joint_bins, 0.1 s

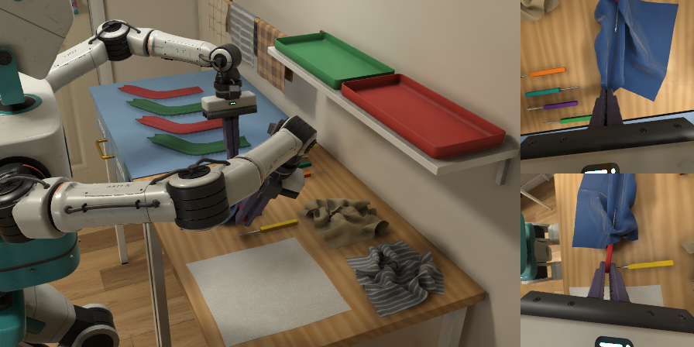R joints 103 36 -105 75 -51 86 -35, 482 -145 829, -29 36 -89, 89 -25 -39, 10. L joints 107 24 -106 72 -66 81 -46, 551 109 835, -1 -15 -99, -100 1 1, 2. Torso joints 198. Base. Camera 96 -1138 1554, 34 80 -50, 92 -39 0

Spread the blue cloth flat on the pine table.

130 133 128 136 124 123 130 0 128 128 128 128 128 128 128 5 128 128 128 128
